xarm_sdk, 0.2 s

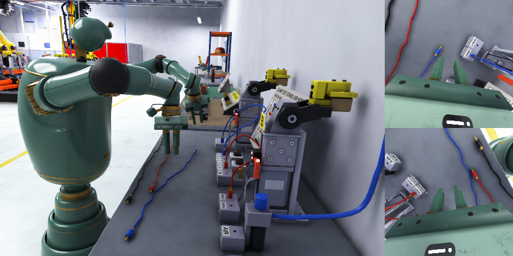R 452 -191 172, 6 -24 -97, -89 42 -16, 25. L 527 261 170, 14 27 -95, 95 23 21, 25. Base. Camera 559 -1049 494, -4 96 -27, 100 5 3
right.set_servo_cartesian([452.1, -191.2, 171.5, -170.5, -10.6, -117.1])
right.set_gripper_position(190)
left.set_servo_cartesian([526.6, 261.0, 170.3, 167.7, -12.9, 106.4])
left.set_gripper_position(197)
base.move(0.0, 0.0, 0.0)

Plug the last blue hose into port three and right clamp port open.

right.set_servo_cartesian([430.8, -239.2, 164.0, -171.6, -19.6, -113.9])
left.set_servo_cartesian([518.6, 235.1, 155.3, 169.2, -20.8, 101.8])
